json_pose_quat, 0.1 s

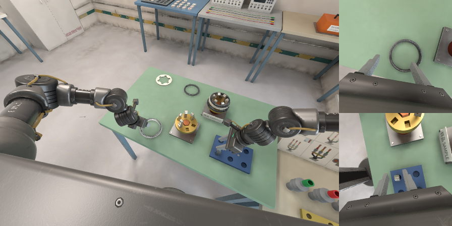R 423 -182 128, 10 39 -91, 97 -26 0, 38. L 485 248 95, 42 -1 -91, -18 -98 -7, 84. Base. Camera 121 12 758, 56 11 -82, 19 -98 0
{"right": {"position": [0.423, -0.182, 0.128], "rotation": [0.128, -0.776, -0.596, -0.163], "gripper": 0.038}, "left": {"position": [0.485, 0.248, 0.095], "rotation": [0.016, -0.972, 0.098, -0.212], "gripper": 0.084}, "base": [0.000, 0.000, 0.000]}

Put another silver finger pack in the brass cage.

{"right": {"position": [0.415, -0.195, 0.104], "rotation": [0.128, -0.776, -0.596, -0.162]}, "left": {"position": [0.485, 0.249, 0.095]}}
